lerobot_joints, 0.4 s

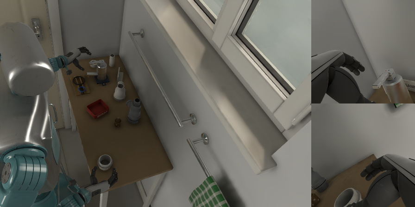R joints -28 28 -21 116 24 4 65, 324 -110 827, 36 89 -29, 93 -38 1, 67, tips 15 8 125, 21 88 126, 4 90 125. L joints -38 21 33 129 -17 -29 75, 342 523 917, 64 20 -74, -48 -65 -59, 82, tips 15 1 125, 21 -95 125, 4 -96 125. Torso joints 314. Base. Camera 184 -605 1949, 34 56 -76, 93 -31 19
{"right_j1.pos": -27.9, "right_j2.pos": 28.4, "right_j3.pos": -20.9, "right_j4.pos": 115.8, "right_j5.pos": 24.2, "right_j6.pos": 4.1, "right_j7.pos": 65.3, "right_grip.pos": 70, "right_thumb_x.pos": 15.2, "right_thumb_y.pos": 7.6, "right_thumb_z.pos": 124.8, "right_index_x.pos": 21.1, "right_index_y.pos": 88.4, "right_index_z.pos": 125.6, "right_middle_x.pos": 4.2, "right_middle_y.pos": 90.4, "right_middle_z.pos": 125.3, "left_j1.pos": -37.7, "left_j2.pos": 20.5, "left_j3.pos": 33.3, "left_j4.pos": 128.8, "left_j5.pos": -16.5, "left_j6.pos": -29.5, "left_j7.pos": 74.5, "left_grip.pos": 85, "left_thumb_x.pos": 15.2, "left_thumb_y.pos": 0.8, "left_thumb_z.pos": 125.0, "left_index_x.pos": 21.1, "left_index_y.pos": -95.3, "left_index_z.pos": 125.3, "left_middle_x.pos": 4.1, "left_middle_y.pos": -96.4, "left_middle_z.pos": 125.0, "t1.pos": 314.5, "forward.pos": 0.0, "left.pos": 0.0, "turn_left.pos": 0.0}

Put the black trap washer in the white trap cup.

{"right_j1.pos": -27.3, "right_j2.pos": 27.8, "right_j3.pos": -22.3, "right_j4.pos": 112.4, "right_j5.pos": 23.5, "right_j6.pos": 6.0, "right_j7.pos": 64.8, "right_grip.pos": 78, "right_thumb_x.pos": 15.3, "right_thumb_y.pos": 1.9, "right_thumb_z.pos": 124.2, "right_index_x.pos": 21.1, "right_index_y.pos": 91.6, "right_index_z.pos": 125.2, "right_middle_x.pos": 4.1, "right_middle_y.pos": 91.0, "right_middle_z.pos": 125.3, "left_j1.pos": -35.6, "left_j2.pos": 7.3, "left_j3.pos": 18.3, "left_j4.pos": 135.4, "left_j5.pos": -48.2, "left_j6.pos": -54.8, "left_j7.pos": 83.7, "left_grip.pos": 88, "left_thumb_x.pos": 15.3, "left_thumb_y.pos": 3.4, "left_thumb_z.pos": 124.5, "left_index_x.pos": 21.1, "left_index_y.pos": -96.6, "left_index_z.pos": 125.0, "left_middle_x.pos": 4.1, "left_middle_y.pos": -96.9, "left_middle_z.pos": 124.8, "t1.pos": 314.5, "forward.pos": 0.1, "left.pos": 0.0, "turn_left.pos": 0.0}
